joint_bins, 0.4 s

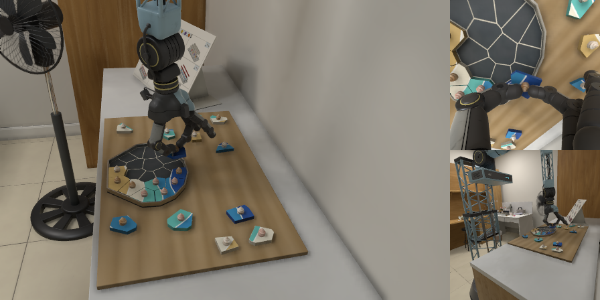R joints -13 68 6 108 65 -8 -80, 614 173 76, 11 1 -99, 86 50 10, 8, tips 0 -16 158, 30 111 168, 0 15 160, -30 111 168. Torso joints 873. Base. Camera 441 -645 615, 30 78 -54, 94 -32 6

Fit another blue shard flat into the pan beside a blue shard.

82 133 74 118 131 185 148 0 128 128 128 128 128 128 128 128 128 128 128 128 129 128 128 128
